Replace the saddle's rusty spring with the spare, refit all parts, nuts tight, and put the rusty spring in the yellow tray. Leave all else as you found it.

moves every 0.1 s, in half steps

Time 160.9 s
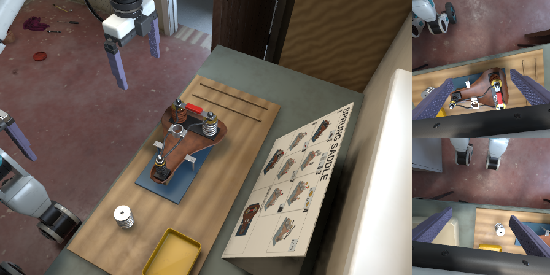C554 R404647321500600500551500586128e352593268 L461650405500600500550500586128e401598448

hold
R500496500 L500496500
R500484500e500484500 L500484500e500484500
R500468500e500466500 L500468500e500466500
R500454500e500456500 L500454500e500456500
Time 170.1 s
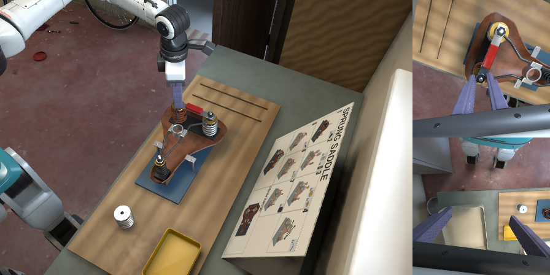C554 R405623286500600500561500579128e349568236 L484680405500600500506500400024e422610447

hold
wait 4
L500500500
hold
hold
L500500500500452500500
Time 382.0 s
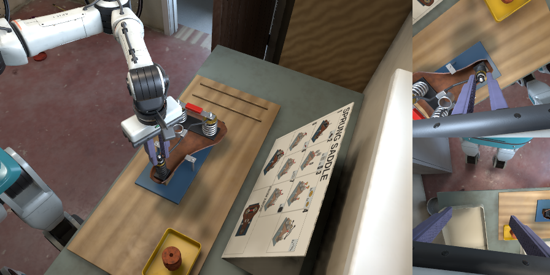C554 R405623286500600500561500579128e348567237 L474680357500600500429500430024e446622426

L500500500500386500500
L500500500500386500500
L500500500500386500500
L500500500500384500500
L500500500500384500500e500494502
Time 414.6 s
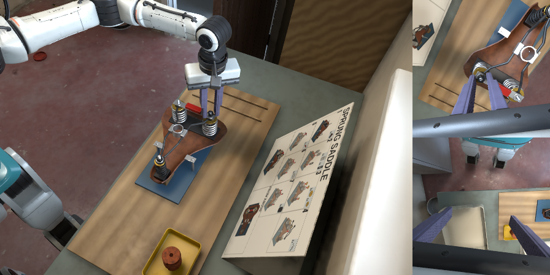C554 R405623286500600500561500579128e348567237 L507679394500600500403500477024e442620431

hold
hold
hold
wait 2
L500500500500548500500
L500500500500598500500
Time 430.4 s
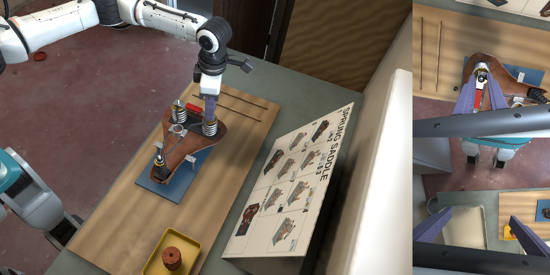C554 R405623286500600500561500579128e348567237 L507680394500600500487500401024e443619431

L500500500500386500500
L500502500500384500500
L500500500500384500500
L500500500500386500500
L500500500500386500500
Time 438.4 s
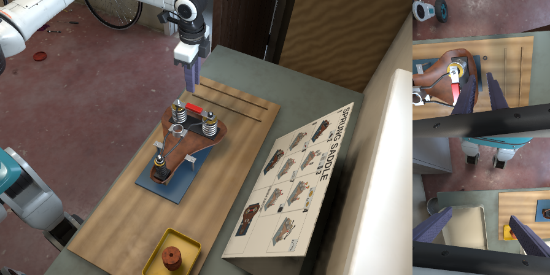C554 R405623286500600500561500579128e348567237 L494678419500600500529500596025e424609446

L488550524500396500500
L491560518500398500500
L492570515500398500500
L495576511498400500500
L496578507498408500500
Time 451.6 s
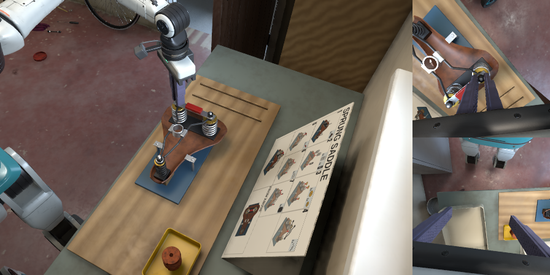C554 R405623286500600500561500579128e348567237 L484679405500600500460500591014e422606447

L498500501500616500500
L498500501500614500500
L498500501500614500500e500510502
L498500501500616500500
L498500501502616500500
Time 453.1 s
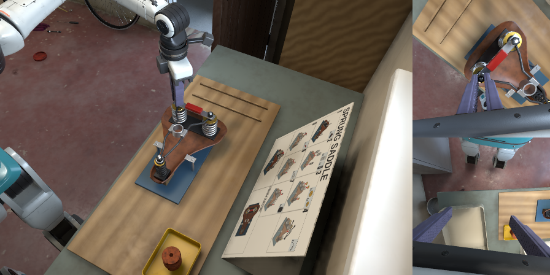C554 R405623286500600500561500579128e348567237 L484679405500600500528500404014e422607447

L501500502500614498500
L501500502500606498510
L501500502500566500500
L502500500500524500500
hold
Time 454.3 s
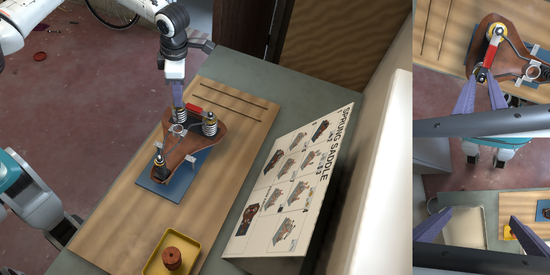C554 R405623286500600500561500579128e348567237 L484679405500600500512500401024e422607447

L500500500500384500500
L500500500500384500500
L500500500500384500500
L500500500500386500500
L500500500500386500500e502508500
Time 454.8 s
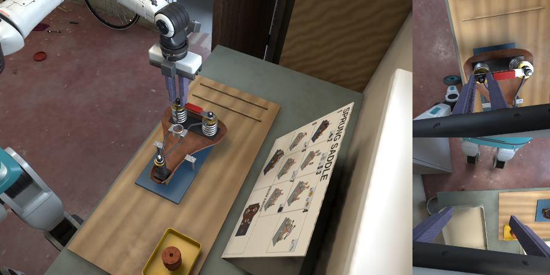C554 R405623286500600500561500579128e348567237 L484679406500600500594500465024e421606447

L500500500500384500500
L500500498500384500500
L500500500500386502500
L500500500500386502500
L500500500500384500500
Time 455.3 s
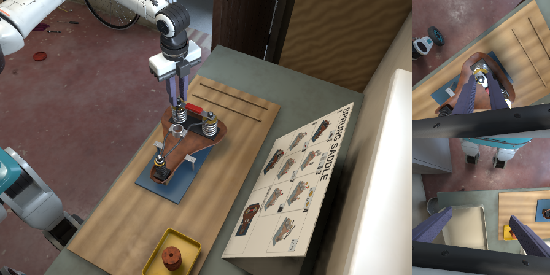C554 R405623286500600500561500579128e348566237 L484679405500600500574500567024e422607447

L500500500500384500500
L498500501500386500500
L500500500500386500500
L500500500500384500500
L500500500500384500500e500504500
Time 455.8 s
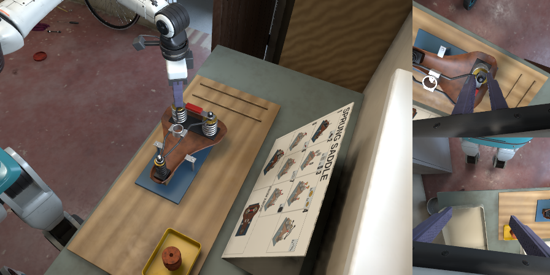C554 R405623286500600500561500579128e348566237 L484679405500600500485500599024e422606447

L500500500500384500500
L500500498498386500500
L500500500498386500500
L500500500500384500500
L500500500500384500500
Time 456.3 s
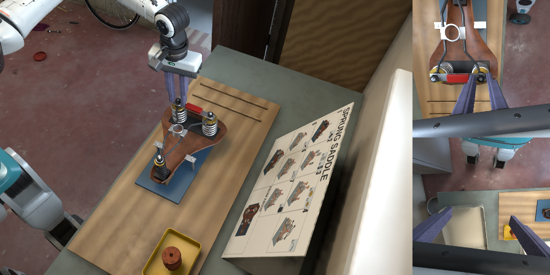C554 R405623286500600500561500579128e348567237 L484679405500600500405500532024e422605447

L500500500500394500476e500506502
L500500500500434500500
L502500499500476500500
hold
L500500500
hold
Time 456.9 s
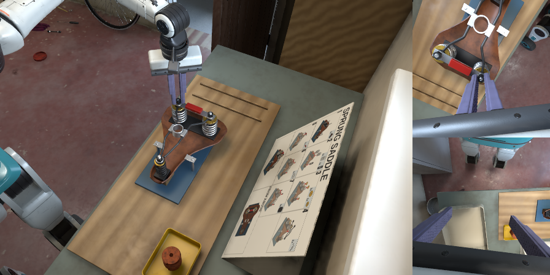C554 R405623286500600500561500579128e348566237 L484679405500600500402500481014e422606447

hold
L500500500500548500500
L500500500500598500500
L500500500500614500500
L500500500500614500500
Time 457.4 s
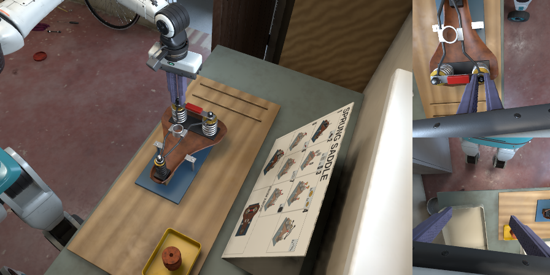C554 R405623286500600500561500579128e348566237 L484679405500600500407500538014e422606447

L500500500500616500500
L500500500500616500500
L498500500500616500500
L498500501500616500500
L498500501500614500500e500506500
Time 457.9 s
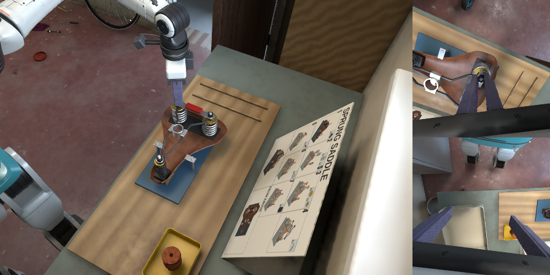C554 R405623286500600500561500579128e348566237 L484679405500600499502501600014e422606447

L498500501502614500500
L498500501502616500500
L498500501500616500500
L499500504502616500500
L499500504502616500500
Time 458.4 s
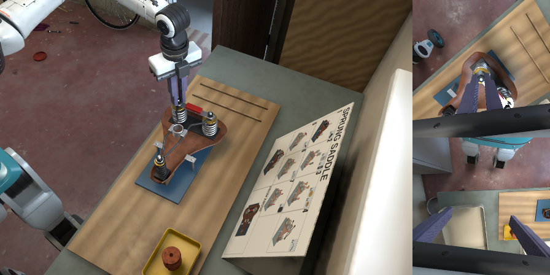C554 R405623286500600500561500579128e348567237 L484679405500600500590500544014e422606447

L499500504500614500500
L499500504500614498500e497508503
L499500504500616498500
L501500504500616498500
L501500504502614499500
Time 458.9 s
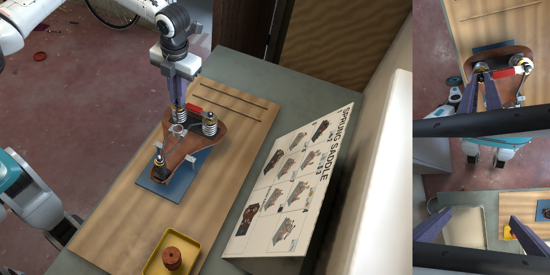C554 R405623286500600500561500579128e348566237 L484679405500600499581500441014e422607447

L501500504500614498500
L501500502500616498500
L501500502500616498500
L501500502500614498500
L501500502500606500510
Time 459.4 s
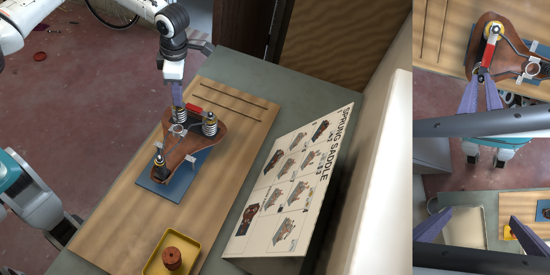C554 R405623286500600500561500579128e348567237 L484679405500600500486500401014e422607447

L501500502500566500500
L501500502500524498500
hold
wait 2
L500500498
hold
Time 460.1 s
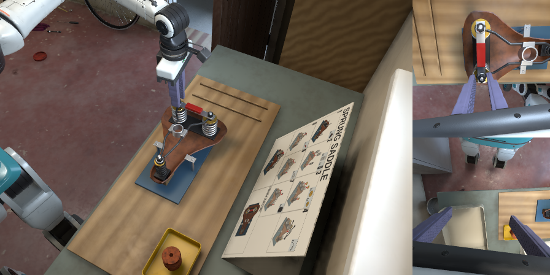C554 R405623286500600500561500579128e348566237 L484679405500600500466500406024e422607447

hold
hold
L500500500500452500500
L500500500500404500500e500504500
L500500500500386500500
L500500500500384500500
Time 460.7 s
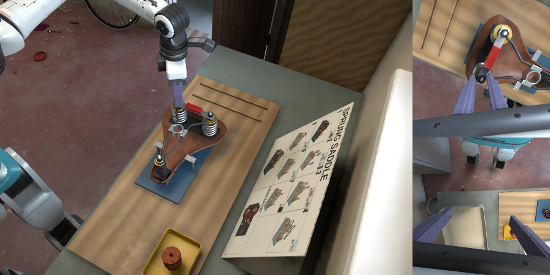C554 R405623286500600500561500579128e348567237 L484679405500600500523500403024e422607447

L500500500500384500500
L500500500498384500500
L500500500498386500500
L500500500500386500500e502506500
L500500500500384500500
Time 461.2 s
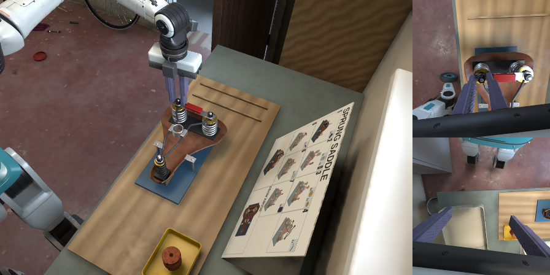C554 R405623286500600500561500579128e348567237 L484679406500600500594500465024e421607447

L500500500500384500500
L500502502500384502500
L500500500500386502500
L500500498500386500500
L500500500500384500500
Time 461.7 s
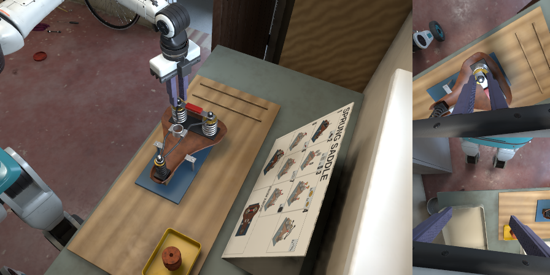C554 R405623286500600500561500579128e348566237 L484680405500600500567500575024e422606447

L500500500500384500500
L500500500500386500500e500502500
L500500500500386500500
L500500500500384500500
L500500500500384500500
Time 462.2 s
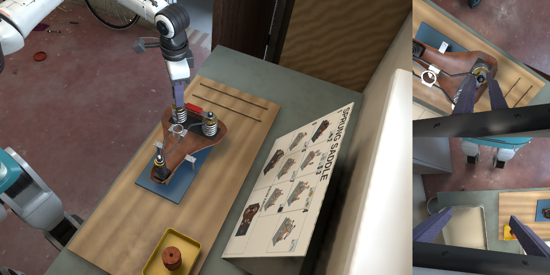C554 R405623286500600500561500579128e348567237 L484680405500600500464500593024e422606447

L500500500498386500500
L500500500498386500500e498502501
L500500500500384500500
L500500500500384500500
L500500500500392500476
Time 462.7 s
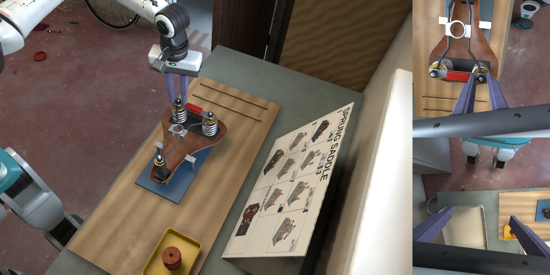C554 R405623286500600500561500579128e348567237 L484680405500600500401500512024e422606447

L500500500500434500500
L500500500500478500500
hold
hold
hold
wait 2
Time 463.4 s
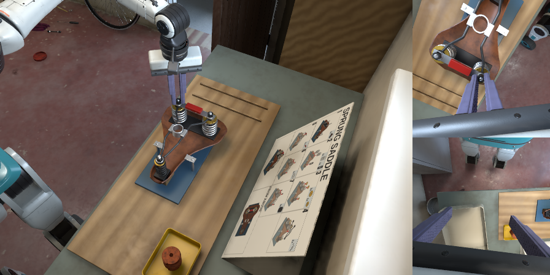C554 R405623286500600500561500579128e348567237 L484680405500600500402500482014e422605447

L500500500500548500500
L500500500500596500500
L500500500500614500500e500508502
L500500500500614500500
L500500500500614500500
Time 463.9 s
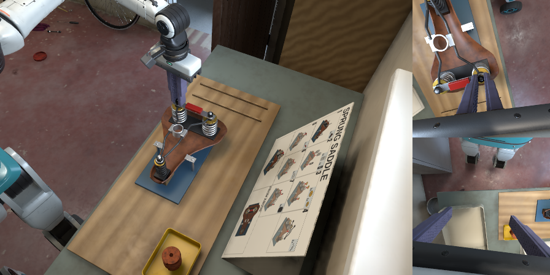C554 R405623286500600500561500579128e348566237 L484680405500600500425500566014e422606447

L498500500500616500500
L498500500500616500500
L498500500500614500500
L498500501500614500500
L498500501500616500500
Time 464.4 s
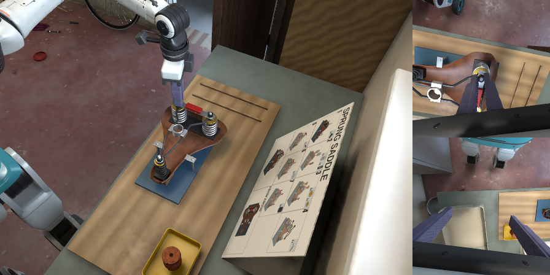C554 R405623286500600500561500579128e348567237 L485680405501600500523500597014e422606447

L498500501502616500500e500504500
L497500503502614500500
L497500503502614500500
L499500504502616500500
L499500504502616500500
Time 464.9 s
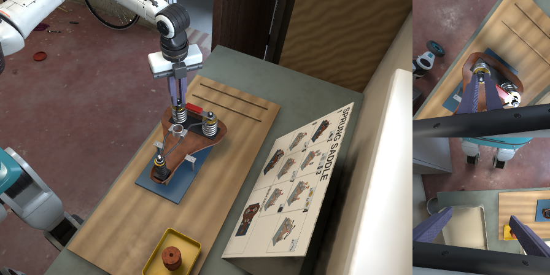C554 R405623286500600500561500579128e348567237 L484680405500600499597500524014e422606447

L499500504502614500500
L499500504500614500500e500508502
L501500504500616498500
L501500504500616498500
L501500504500614498500
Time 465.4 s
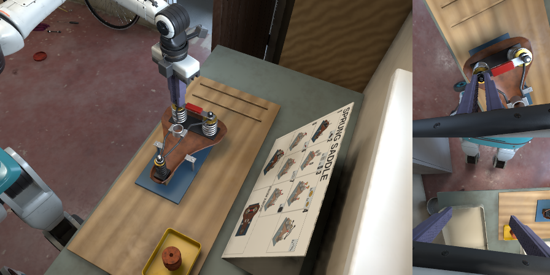C554 R405623286500600500561500579128e348567237 L484680405500600500566500425014e422607447

L501500504500614498500
L501500502500614498500
L503500503500614498500
L503500503500608498510
L503500503500568498500
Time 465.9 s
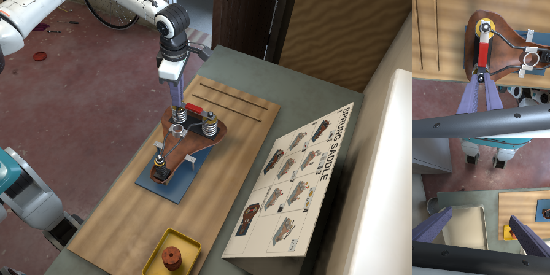C554 R405623286500600500561500579128e348567237 L484680405500600500477500403014e422607447

hold
hold
hold
L502500500
hold
L502500500500500500500
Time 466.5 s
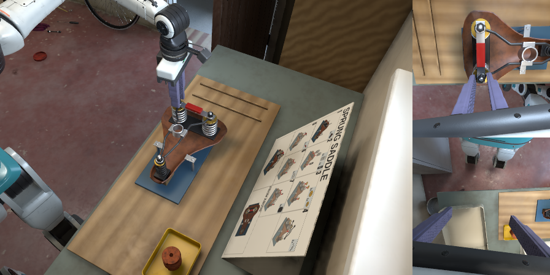C554 R405623286500600500561500579128e348567237 L484680405500600500467500406024e422607447

hold
hold
hold
L500500500500450500500
L500500500500402500500e500508502
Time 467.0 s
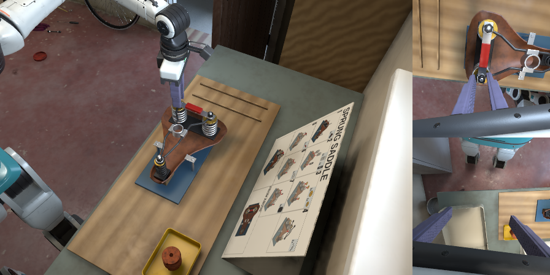C554 R405623286500600500561500579128e348567237 L484680405500600500492500400024e422607447

L500500500500386500500
L500500500500386500500
L500500500500384500500
L500500500500384500500
L500500500500386500500
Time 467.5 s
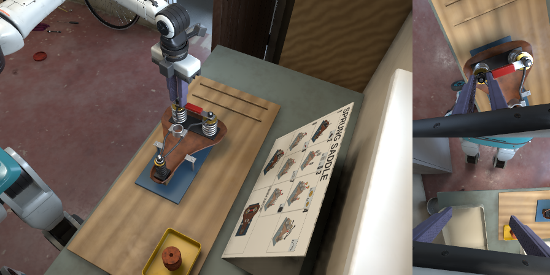C554 R405623286500600500561500579128e348566237 L484680405500600500584500446024e422607447

L500500500500386500500
L498500500500384500500
L500500500500384500500
L500500500500386500500
L500500500500386500500e502504499
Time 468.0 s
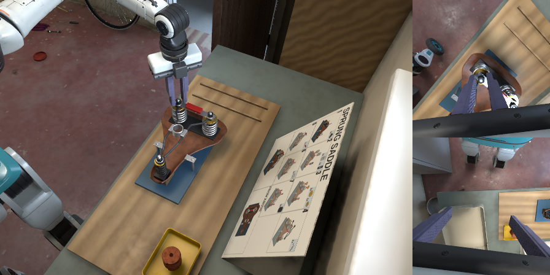C554 R405623286500600500561500579128e348566237 L484680405500600500592500540024e422606447

L500500500500384500500
L500500498500384500500
L500500500500384502500
L500500500498386500500
L500500500500386500500
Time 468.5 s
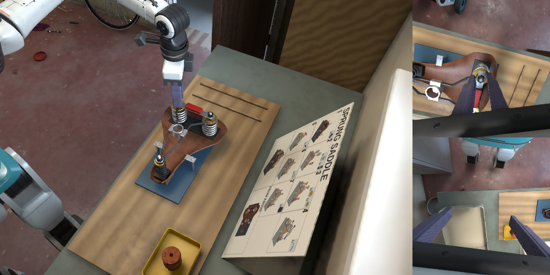C554 R405623286500600500561500579128e348567237 L484680405500600500496500600024e422606447

L500500500500384500500e500502500
L500500500500384500500
L500500500500386500500
L500500500500386500500
L500500500498384500500e498500501
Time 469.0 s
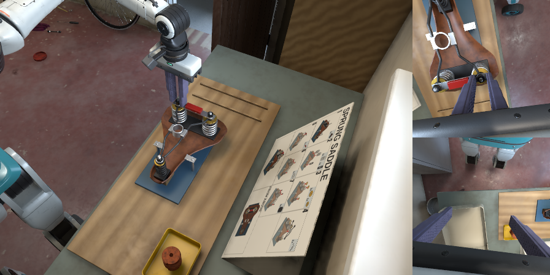C554 R405623286500600500561500579128e348567237 L484680405500600500410500543024e422606447

L500500500498384500500
L500500500500392500476
L500500500500434500500
L500500500500478500500
L500500500
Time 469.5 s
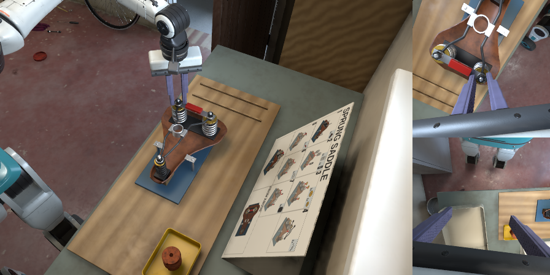C554 R405623286500600500561500579128e348567237 L484680405500600500402500482024e422605447

L500500500500500500500
hold
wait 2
L500500500500546500500
L500500500500594500500
L500500500500610500500
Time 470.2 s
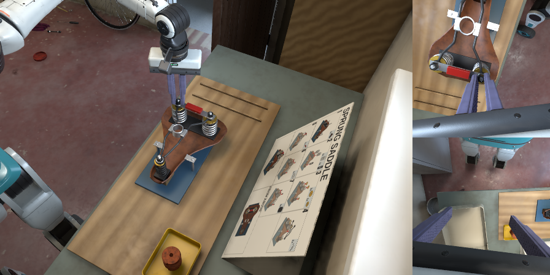C554 R405623286500600500561500579128e348567237 L484680405500600500400500505014e422605447

L500500500500610500500e500508502
L500500500500610500500
L498500500500610500500
L498500500500610500500
L498500500500610500500
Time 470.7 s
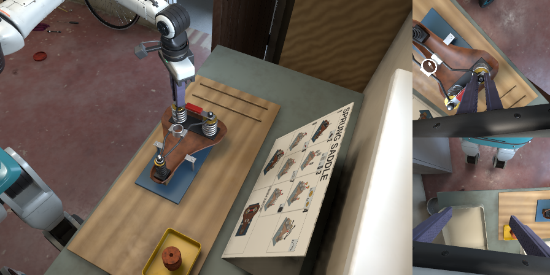C554 R405623286500600500561500579128e348567237 L485680405500600500464500593014e422606447

L498500501500612500500
L498500501500612500500
L498500501500610500500
L498500501500610500500e500504500
L497500503500610500500
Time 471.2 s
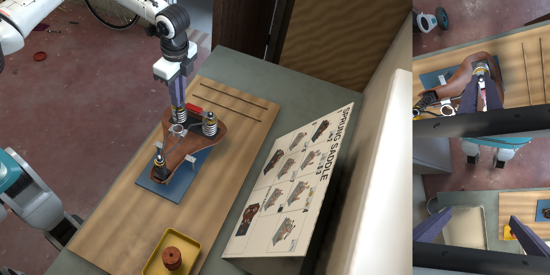C554 R405623286500600500561500579128e348567237 L484680405500600500563500578014e422606447

L497500503500610500500
L499500504502610500500
L499500504502610500500
L499500504500610498500
L499500504500608498500e497508503
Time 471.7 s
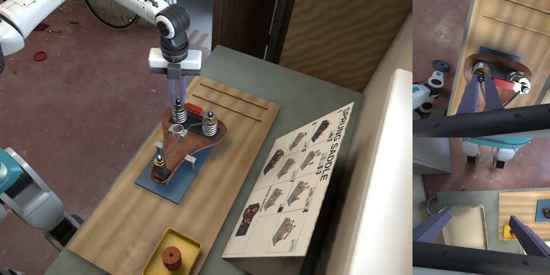C554 R405623286500600500561500579128e348567237 L484680405500600499599500485014e422606447

L501500504502596499500
L501500504502584500500
L501500504500578498500
L501500504500578498500
L501500504500578498500
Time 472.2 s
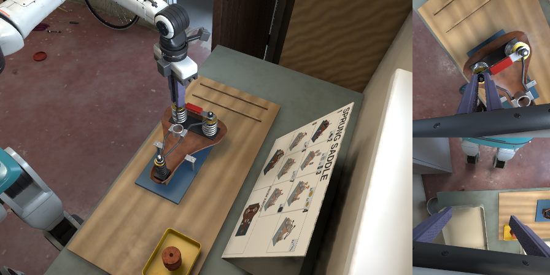C554 R405623286500600500561500579128e348566237 L484680405500600499557499418014e422607447

L501500502502572500500
L501500502502546500500
hold
L501500502500506498500
hold
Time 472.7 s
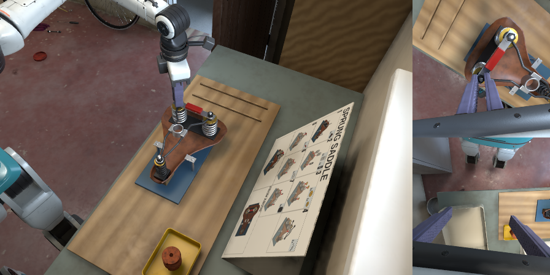C554 R405623286500600500561500579128e348566237 L484680405500600500526500404014e422607447

hold
L501500502500502500510
hold
hold
hold
hold
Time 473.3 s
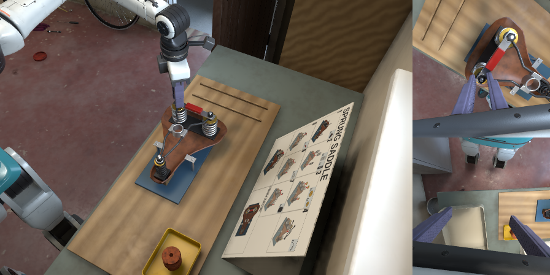C554 R405623286500600500561500579128e348566237 L484680405500600500525500403024e422607447

hold
L500490500
L500474500
L506450508500500500540
L516424525500500500540
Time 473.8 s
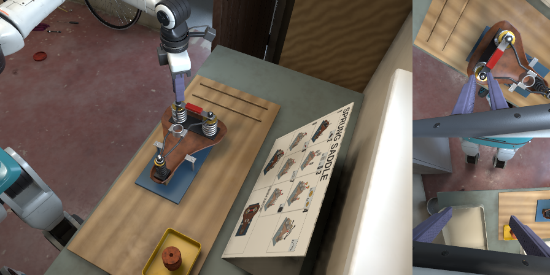C554 R405623286500600500561500579128e348566237 L485672407500600500525500403026e422607447

L532418545500500500540
L547430566500500500540
L547452566500500500521
L533472548
L518486527
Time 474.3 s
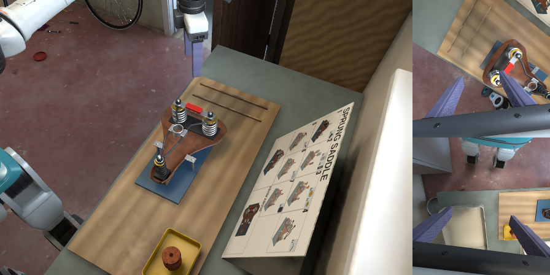C554 R405623286500600500561500579128e348566237 L495657421500600499525499403080e426609445

L507496512
hold
hold
hold
hold
hold
